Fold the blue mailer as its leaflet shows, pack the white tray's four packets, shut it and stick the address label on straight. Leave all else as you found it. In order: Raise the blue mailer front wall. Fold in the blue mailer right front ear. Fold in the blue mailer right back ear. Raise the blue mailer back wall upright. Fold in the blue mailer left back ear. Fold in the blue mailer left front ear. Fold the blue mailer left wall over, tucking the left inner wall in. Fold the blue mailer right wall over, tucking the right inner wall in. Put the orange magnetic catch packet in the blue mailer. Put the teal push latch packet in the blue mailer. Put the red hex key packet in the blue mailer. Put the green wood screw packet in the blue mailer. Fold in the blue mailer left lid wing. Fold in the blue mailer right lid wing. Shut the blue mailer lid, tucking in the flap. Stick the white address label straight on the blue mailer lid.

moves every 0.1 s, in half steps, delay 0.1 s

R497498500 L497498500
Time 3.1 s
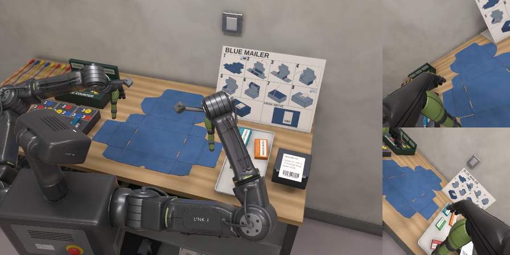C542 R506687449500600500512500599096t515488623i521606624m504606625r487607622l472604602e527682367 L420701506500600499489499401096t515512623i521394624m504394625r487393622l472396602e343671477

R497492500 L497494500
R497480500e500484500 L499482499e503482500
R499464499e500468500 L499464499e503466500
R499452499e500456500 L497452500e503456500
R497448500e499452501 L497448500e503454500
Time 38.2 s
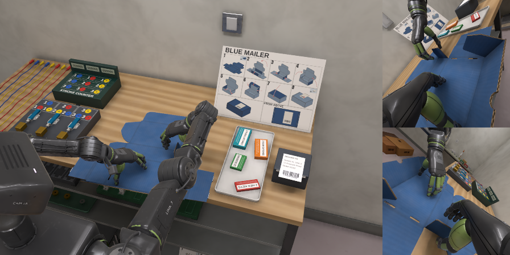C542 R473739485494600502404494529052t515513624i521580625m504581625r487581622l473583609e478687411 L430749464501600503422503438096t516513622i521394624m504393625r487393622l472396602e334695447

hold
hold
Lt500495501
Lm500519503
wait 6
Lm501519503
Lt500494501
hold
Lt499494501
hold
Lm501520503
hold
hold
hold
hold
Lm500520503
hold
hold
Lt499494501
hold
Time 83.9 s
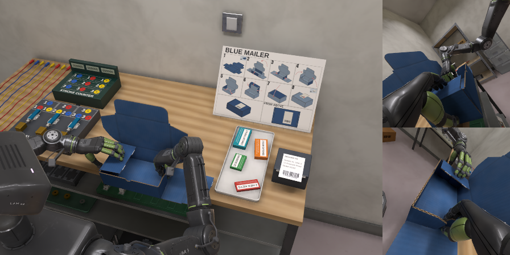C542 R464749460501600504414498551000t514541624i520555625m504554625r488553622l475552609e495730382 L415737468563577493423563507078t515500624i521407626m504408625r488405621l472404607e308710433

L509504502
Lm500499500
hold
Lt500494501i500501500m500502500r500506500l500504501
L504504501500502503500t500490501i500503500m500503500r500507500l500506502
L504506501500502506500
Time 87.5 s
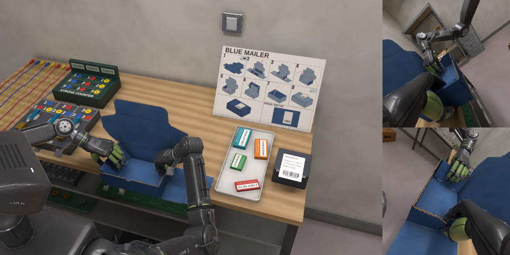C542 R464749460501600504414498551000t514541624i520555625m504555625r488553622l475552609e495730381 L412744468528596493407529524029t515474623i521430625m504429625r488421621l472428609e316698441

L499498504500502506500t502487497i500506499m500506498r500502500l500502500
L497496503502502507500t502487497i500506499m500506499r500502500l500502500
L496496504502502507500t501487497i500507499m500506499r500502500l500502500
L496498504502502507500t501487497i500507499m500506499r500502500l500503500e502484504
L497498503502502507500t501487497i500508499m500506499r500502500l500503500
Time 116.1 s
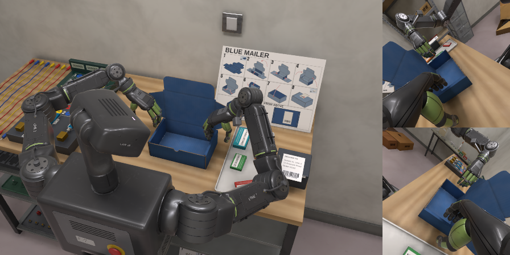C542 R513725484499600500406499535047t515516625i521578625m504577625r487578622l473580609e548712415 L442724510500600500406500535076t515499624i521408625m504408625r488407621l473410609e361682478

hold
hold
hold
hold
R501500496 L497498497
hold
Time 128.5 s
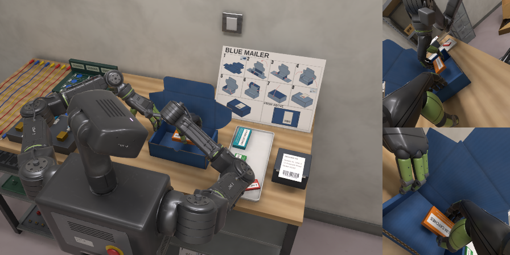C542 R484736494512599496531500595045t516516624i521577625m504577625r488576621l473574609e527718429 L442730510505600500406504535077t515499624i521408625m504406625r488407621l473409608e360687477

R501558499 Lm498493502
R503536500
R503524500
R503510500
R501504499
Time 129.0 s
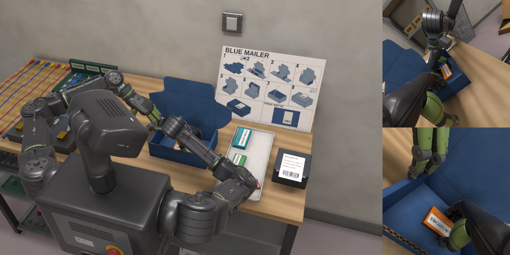C542 R484748494512599497532499595045t515516624i521576625m504577625r488576621l473574609e527723426 L442730510505600500406504535076t515499624i521408625m504407625r488407621l473409608e360687477

hold
Lm498494502
Rt500510499i499495499m500498499
Rt500504500i500498500m500499500r500499500 L501522499
Rt500499500i500501500m500501500r500501500l500501500 L501518499
R501502499t500497500i500503500m500503500r500503500l500503500 L501516499m499494502
R501498499t500495500i500505500m500505500r500505500l500506500
R501486499t500492500i500509500m500508500r500508500l500512500 Lm499495502
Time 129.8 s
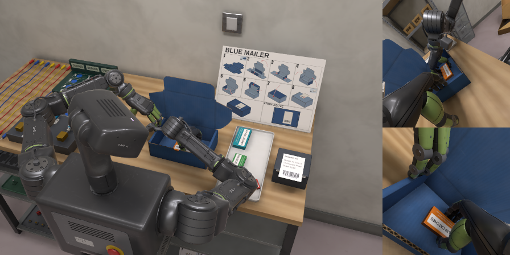C542 R484748494512599496532500595051t515513624i521579625m504580625r488579621l473577609e527723426 L442730510504600500406503535076t515499624i521408625m504407625r488407621l473409608e360686477

R501470499t500494500i500509500m500506500 L500518497
R501444499t500497500i500504500
R503424497
R514420494500494500500l500501500
R526432489499488499500t500501500
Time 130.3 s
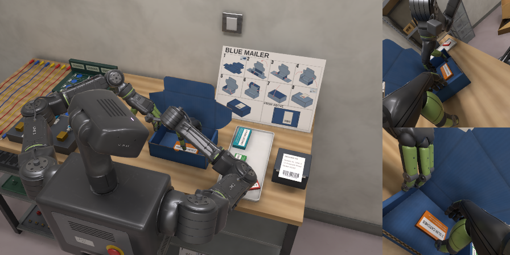C542 R485731494512599497529500596063t515508624i521586625m504585625r488585621l473588609e527716430 L442730510504600500406504535077t515499624i521408625m504406625r488407621l473409608e360686477

R549458479499480499500e551480479 Lm499496502
R568484473500472500500e573494453
R578496468500466503500e580500435
R579498467499464501500 Lm499496502
R579498467500464500500
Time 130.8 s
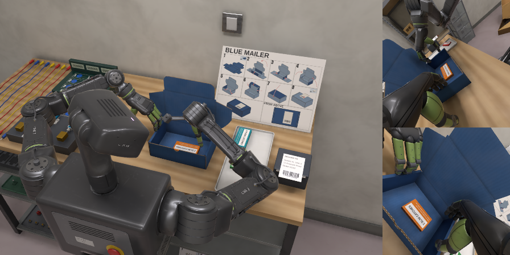C542 R504727486513599500500500600062t515508624i521586625m504585625r488585621l473588609e545714417 L442730510504600500406503535076t515499624i521408625m504408626r488407621l473409608e360686477

R578500468500466500500
R578500468499466501500
R578500468499464501500
R579500469500464500500
R577500472500466500500 Lm498496501
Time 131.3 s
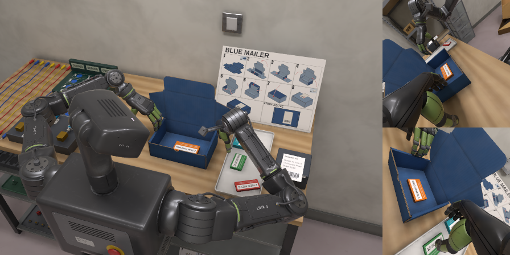C542 R523728478512599504470500595062t515508624i521586625m504585625r488585621l473588609e560711395 L442730510504600500406503535076t515499624i521408625m504408626r488407621l473409608e360686477

R566498490500466500500
R553498510500464500500
R542498531500464500500 Lm499495501
R535498542500464500500
R531498547500464500500
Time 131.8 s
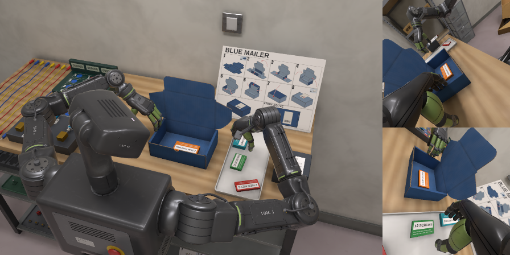C542 R539727483509599507438500578062t515508624i521586625m504585625r488585621l473588609e562708394 L442730510503600500406503535076t515499624i521408625m504408625r488407621l473409608e360686477

R531500547500464500500
R532500548501464499500
R531498547501466499500
R518502549501466499500
R502508551501464499500
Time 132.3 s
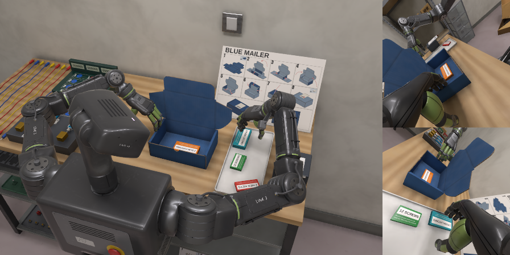C542 R545728495506599510418500557062t515508624i521586625m504585625r488585621l473588609e555703411 L442730510503600500406503535076t515499624i521408625m504408625r488407621l473409608e360686477

R481518550500466500500 Lm499495502
R465528547500472500500
R470538533501480499500
R485542516501490499500
R496530504
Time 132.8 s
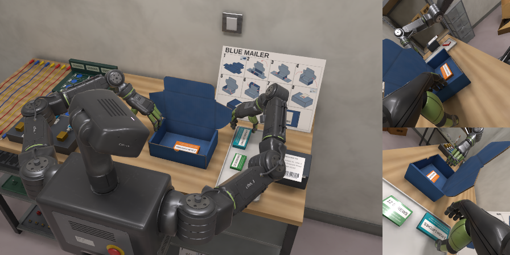C542 R539738506504599511407500536062t515508624i521586625m504585625r488585621l473588609e544700424 L442730510503600500406503535076t515499624i521408625m504407625r488407621l473408608e360686477

hold
hold
Lm499496502
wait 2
R500500500 Lm499496503
R501500501
hold
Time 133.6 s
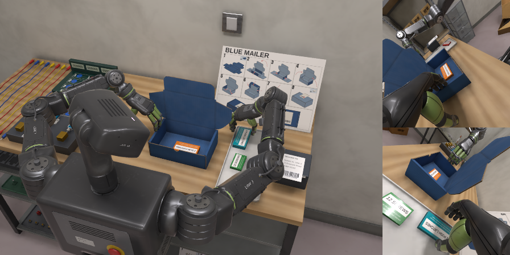C542 R540738506504599511407500537062t515508624i521586625m504585625r488585621l473588609e544701425 L442730510504600500406503535076t515499624i521408625m504408626r488407621l473408608e360686477

hold
hold
R504508504
R508518510497500500500 Lm499495501
R508524512497502500500
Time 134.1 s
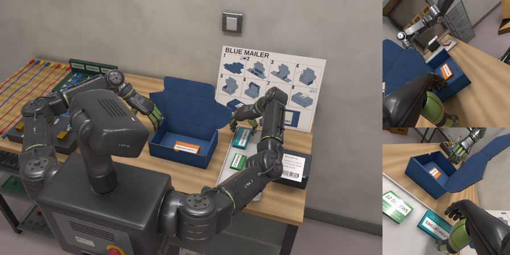C542 R541741507504599510407500537062t515508624i521586625m504585625r488585621l473588609e542700427 L442730510504600500406503535076t515499624i521408625m504408626r488407621l473408608e360686477

R506526511
R509522505
R511514499
R514506494
R515500492
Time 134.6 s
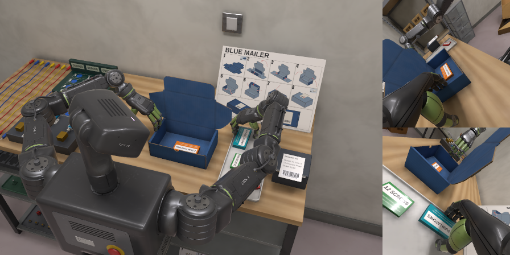C542 R543745508504599510407500537063t515508624i521586625m504585625r488585621l473588609e540699429 L442730510504600500406503535076t515499624i521408625m504407625r488407621l473408608e360686477

R514502494i500499500
R510504495
R506510497
R506514497i500498501 Lm499496501
R503516497i500497501
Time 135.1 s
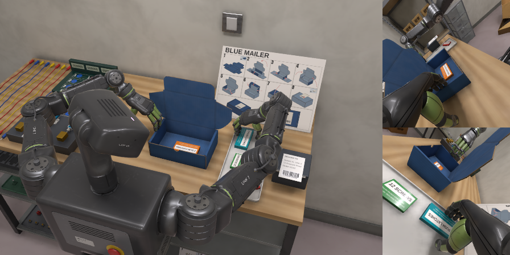C542 R545746507504599511407499537064t515508624i521588625m504586624r488585621l473588609e540698429 L442730510504600500406503534076t515499624i521408625m504407625r488407621l473408608e360686477

R503518497i500496501m499499501 Lm499497501
Ri500495500
Ri500495500m500499502
Ri500498500m500500501
Rm501500500 Lm499497502
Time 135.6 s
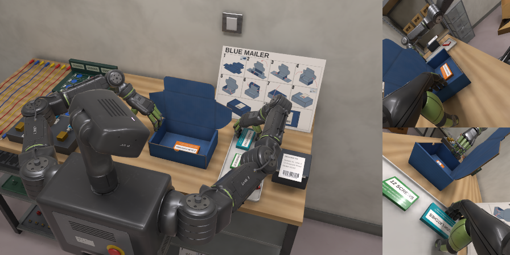C542 R545748507504599510407500537061t515508624i521584626m504585626r488585621l473588609e540699429 L442730510503600500406503535076t515499624i521408625m504407625r488407621l473408608e360686477

Rm500500499
Rt500505500i500495499m500495499r500495500l500494500
Ri500496500
Rt500505500i500495500m500495500r500495500
Rt500505500i500495500m500495500r500495500l499495500 Lm499497503
Rt500504500i500495500m500495500r500495500l499495500
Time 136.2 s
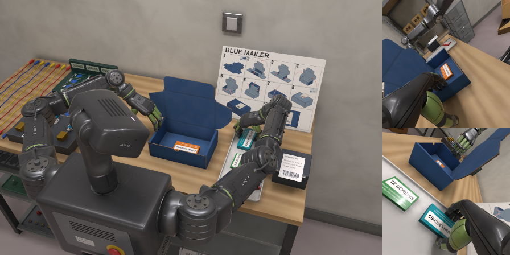C542 R545748507504599510407500537051t515514624i521580626m504579625r488579621l473581609e540699429 L442730510503600500406503535076t515499624i521408625m504408625r488407621l473408608e360686477

Rt500499500i500499500m500495500r500495500l500495500
Rt500502500i500499500m500501500r500496500l500497500
Rt500508500i500497500m500501500l500498500
Rt500513498i500495499m500500499r499500500 Lm499496502
Ri500494499m500497499r500498500
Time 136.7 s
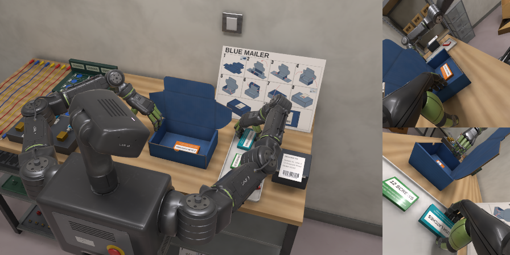C542 R546748507504599510407500537048t515515624i521578625m504578625r487576622l472576609e540699429 L442730510504600500406503535076t515499624i521408625m504408626r488407621l473408608e360686477

R500496500t500512498i500492499m500496499l500498500
R499482499t500511499
R499462499r500497499
R500438497499502501500m500497500
R502426491499504501500
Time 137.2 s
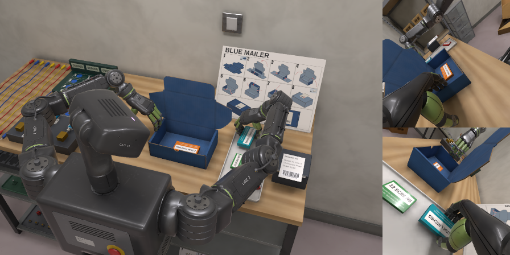C542 R545739507504599509408500538047t515515624i521577625m504577625r487575621l472574609e541697428 L442730510504600500406503535076t515499624i521408625m504408626r488407621l473408608e360686477

R507430474500512500500e543498461 Lm498495501
R511444458500522500500
R509464443500530500500
R499480439500534500500
R483492441499536501500
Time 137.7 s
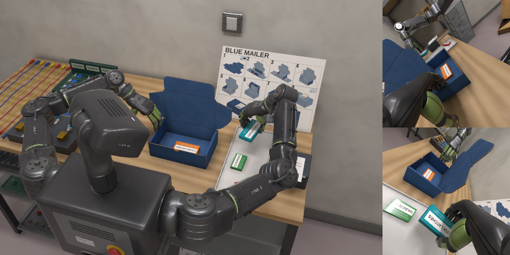C542 R547728496507599509418501557047t515515624i521577625m504577625r487575621l472574609e555702411 L442730510503600500406503535076t515499624i521408625m504408625r488407621l473408608e360686477

R469496448499536501500 Lm499496502
R465498449499536501500
R462498449500536500500
R462500449500538500500
R462500452499538501500
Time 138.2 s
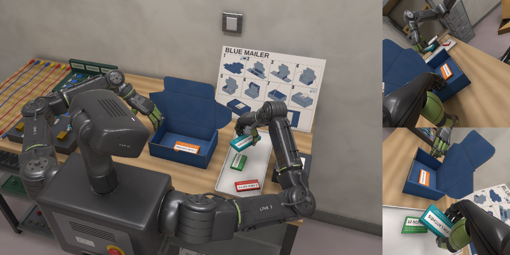C542 R538727481509599506443500582047t515515624i521577625m504577625r487575621l472574609e562707393 L442730510503600500406503535076t515499624i521408625m504408625r488407621l473408608e360686477

R457498464499536501500
R448498480499536501500
R434500505499536501500 Lm499495502
R423500525500538500500
R418498534499538499500
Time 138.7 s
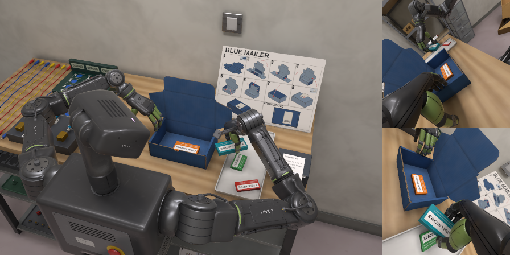C542 R522728479510599503474500597047t515515624i521577625m504577625r487575621l472574609e560710396 L442730510503600500406503535076t515499624i521408625m504408625r488407621l473408608e360686477

R418498534500538500500
R417498532500536500500
R417498532500536500500 Lm499495502
R418498534500538500500
R419500532500536500500
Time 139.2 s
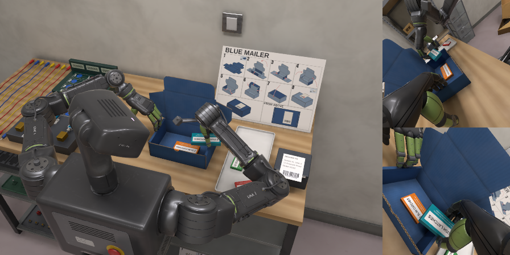C542 R499728488510599499509501600047t515515624i521577625m504577625r487575621l472574609e544713419 L442730510503600500406503535076t515499624i521408625m504407625r488407621l473408608e360686477

R424504530500534500500
R436516526501530499500
R458544516501520499500 Lm499496502
R480564507500510500500
R496564502
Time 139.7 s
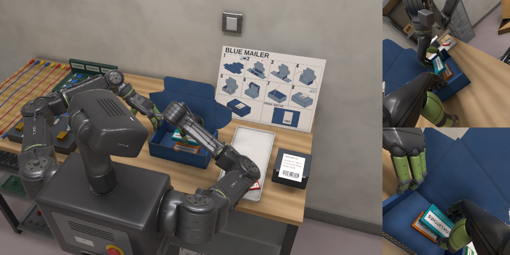C542 R485738494510599496532501595047t515515624i521577625m504577625r487575621l472574609e528716429 L442730510504600500406503535076t515499624i521408625m504407625r488407621l473408608e360686477

R500548500
R501532499 Lm499497501
R501518499
R501508499
Lm499497502
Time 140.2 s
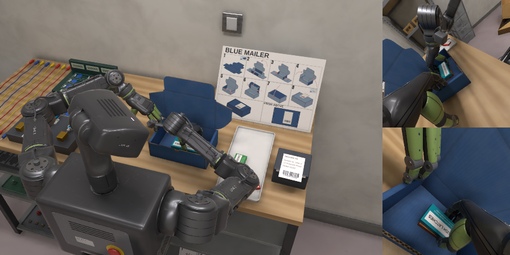C542 R484744494510599496532500595047t515515624i521577625m504577625r488575621l472574609e528720427 L442730510504600500406503535076t515499624i521408625m504407625r488407621l473408608e360686477

hold
Rt499513498r501498500
Rt499508499i500496499m500498499r500499500 Lm499498502
Rt500502500i500499500m500499500
R501500499t500498500i500502500m500502500r500501500l500502500
R501498499t500496500i500504500m500504500r500504500l500504500
R501492499t500494500i500507500m500508500r500507500l500509500
R501478499t500493500i500508500m500508500r500510500l500512500
R503460497t500496500i500505500e503478511
R504436496t500499500e506466517
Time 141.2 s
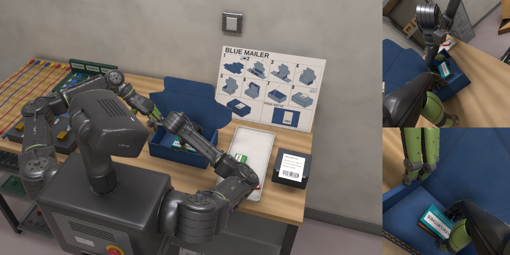C542 R485740494510599496531500595064t515507624i521586625m504586625r487585621l472587609e528718428 L442730510504600500406503535076t515499624i521408625m504407625r488407621l473408608e360686477

R514424488501498501500l500502500 Lm499498502
R535440467500492503500
R558466448500486503500 Lm499499502
R575486436499482504500
R580496430500480506500
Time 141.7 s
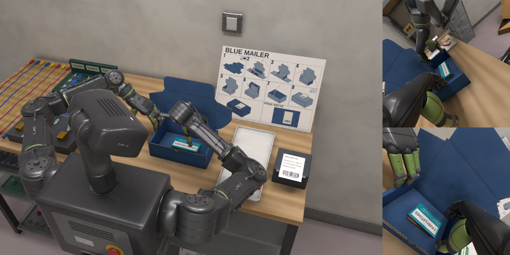C542 R493727486509600498524500597064t515507624i521586625m504586625r488587621l472589609e540714421 L442730510504600500406504535076t515499624i521408625m504407625r488407621l473408608e360686477

R582500428500480506500
R582500428499480504500e581492393
R582500428499480504500
R582502428500480506500
R580506427500480506500
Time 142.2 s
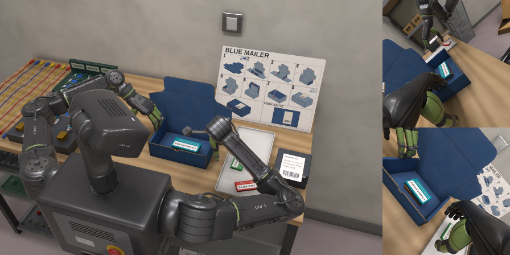C542 R515727466504600499505500600064t515507624i521586625m504586625r488587621l472589609e561713390 L442730510504600500406503535076t515499624i521408625m504408625r488407621l473408608e360686477

R579512428500480506500
R575520433499482504500
R564530445499484504500 Lm500497502
R541540467500490503500
R519540485
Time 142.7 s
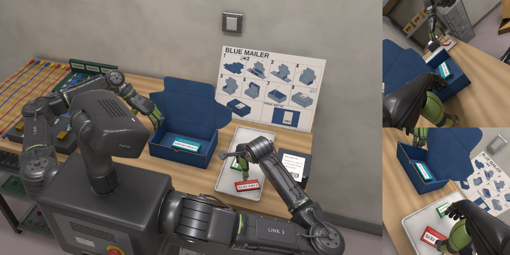C542 R535735448500600500487500599064t515507624i521586625m504586625r488587621l472589609e569696355 L442730509503600500406503534075t515499624i521408625m504409625r488407621l473408608e360686477

R507522495
hold
hold
R499500501 Lm500496501
R499500501
R499502501t500501500i500499500m500499500r500499500l500499500
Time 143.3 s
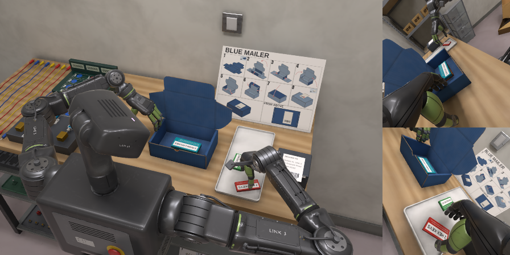C542 R536738447500600500487500599064t515507624i521586625m504586625r488587621l472589609e569694354 L442730510503600500406503534076t515499624i521408625m504408625r488407621l473408608e360686477

R499512501
R497524500 Lm499496502
R497532500
R497534500
R497530500
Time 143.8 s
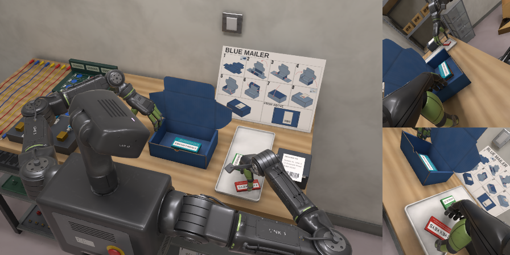C542 R536744447500600500487500599063t515508624i521585625m504586625r488586621l473588609e568696354 L442730510503600500406503534076t515499624i521408625m504408625r488407621l473408608e360686477

R499526501
R499520501
R500514500
hold
Lm500496502
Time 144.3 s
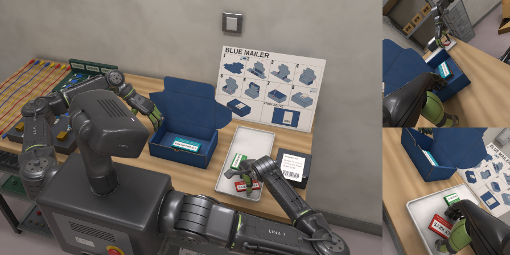C542 R535748447500600501487499599062t515508624i521585625m504585625r488586621l473588609e568698353 L442730510503600500406503534076t515499624i521408625m504407625r488407621l473408608e360686477

hold
Rt500501500m501501501
Rt500506500i500495500m500495500r500495500l500495500
hold
Ri500495500r500495500l500495500
Ri500495500m500495500r500495500l500495500
Rm500495500r500495500l500495500
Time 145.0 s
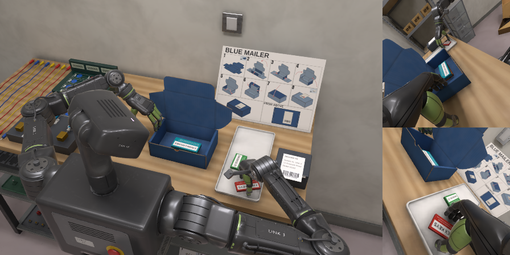C542 R535748448500600501487499599060t515508624i521584625m504581625r488579621l473580609e568698353 L442730510503600500406503534076t515499624i521408625m504407625r488407621l473408608e360686477

Rr500495500l500495500 Lm501497502
Rt500501500m500495500r500495500l500495500
Rm500495500r500495500l500495500
R500512497i500495500r500495500l500495500
Ri500500501m500495500r500495500l500495500
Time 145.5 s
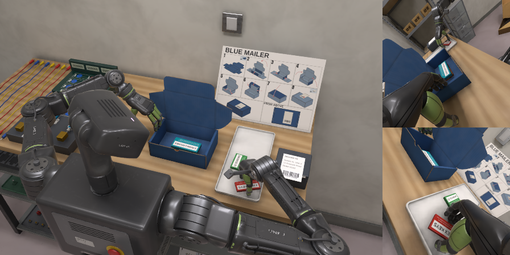C542 R535748448500600501487499599058t515506624i521583625m504576625r488572621l473573609e568698353 L442730510503600500406503534076t515499624i521408625m504407625r488407621l473408608e360686477

Ri500501500r500495500l500495500
Rm500495500r500495500l500495500 Lm500497502
Rm500495500r500495500l500495500
Rr500495500l500495500
Rm500495500r500495500l500495500
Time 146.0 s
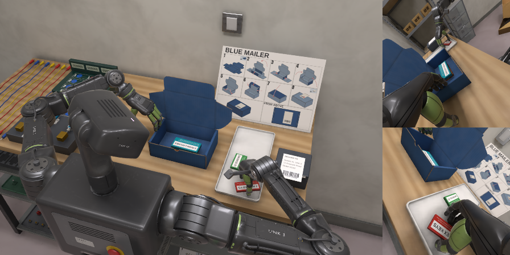C542 R535748448500600501487499599055t515507624i521583625m504572625r488564622l473565609e568698353 L442730510503600500406503534076t515499624i521408625m504407625r488407621l473408608e360686477

Rr500495500l500495500
Rm500495500r500495500l500495500
Rr500495500l500495500
Rt500505500i500499500m500499500r500504500l499502500
Rt500510500i500497500m501498500r500513500l500514500
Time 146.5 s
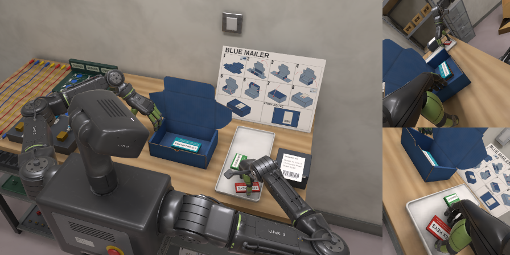C542 R535748448500600501487499599055t515507624i521583625m504571625r488560622l472560609e568698353 L442730510503600500406503534076t515499624i521408625m504407625r488407621l473408608e360686477

Rt501514500i500494500m501497499
Rt501516499i500493500
R500506497t501515499i500493500m500495499r500501500l500502500 Lm500497501
R500494500t501514499i500491500m500496500r500498500l500498500
R499472499i500490499m500495499r500496500l500496500
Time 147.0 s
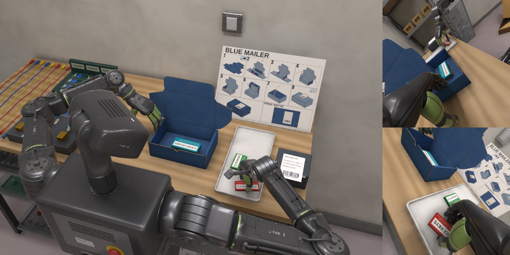C542 R535747447500600500487500599038t516520624i521575625m504569626r488569622l473571609e568697353 L442730510503600500406503534076t515499624i521408625m504408625r488407621l473408608e360686477

R497440500t499508499i500493499m500491498r500495500l500495500
R490424508500502500500t499508499i500495499m500489497l500496500
R473428524500506500500t499509499r500497500l500497500
R452444540500510500500t499510499
R435462557499514499500t499511498i500499500m501492498
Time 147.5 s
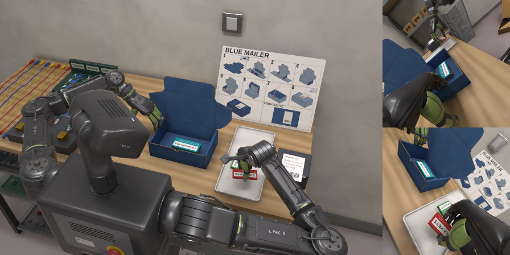C542 R528730454500600500493500600036t516518625i521571625m504567625r488564622l473566609e568703364 L442730510503600500406503534076t515499624i521408625m504408625r488407621l473408608e360686477

R422478567499518499500
R416488572500520500500
R414494571500520500500 Lm499496502
R417498570500518500500
R418498569501518499500i500498500m500490497
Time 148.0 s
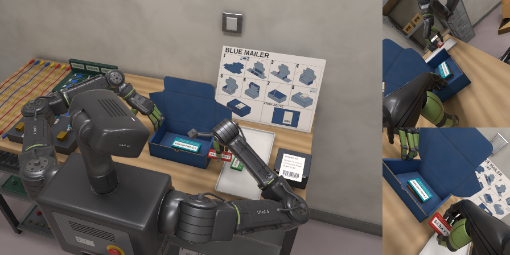C542 R508728471500600499510501600036t516519624i521572625m504568626r488564622l473566609e555716402 L442730510503600500406503534076t515499624i521408625m504407625r488407621l473408608e360686477

R418498569501520499500
R417498570500520500500
R418500569500518500500
R424508563501518499500
R441526549503514500500 Lm499497502
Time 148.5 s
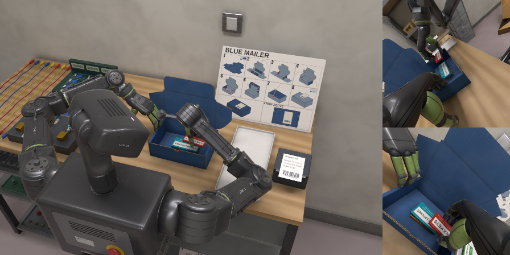C542 R484730492501600499529501596036t516519624i521572625m504567626r488564622l473566609e533716426 L442730510503600500406503535076t515499624i521408625m504407625r488407621l473408608e360686477

R462542533501508501500 Lm499497503
R484550515501504501500 Lm499498503
R497546503
R503534497
R503518497
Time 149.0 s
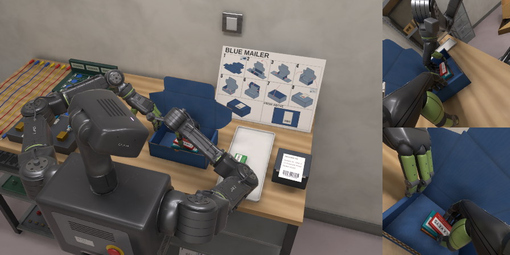C542 R481740495500600500532500595036t516519624i521572625m504567626r488564622l473566609e528721427 L442730510504600500406503535076t515499624i521408625m504408626r488407621l473408608e360686477

R501508499
Rt498511498i500499500
Lm499498501
hold
R503500500500500500500
hold
R501500499
hold
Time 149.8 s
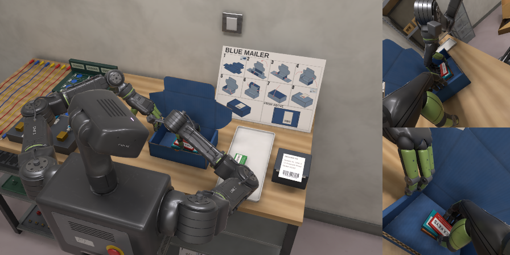C542 R481740495501600501532499595036t515518624i521572625m504567626r488564622l473566609e528721427 L442730510504600500406503535076t515499624i521408625m504407625r488407621l473408608e360686477

Lm499499501
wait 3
R501502499t498510499m501492497 L499514499
R500504497499500501500t499504500m500497499 L497512497
R500502497t500499500i500501500m500501500r500501500l500501500
R500498497t500498499i500503500m500503500r500503500l500503500
R500486497t500496499i500505500m500505500r500505500l500505500
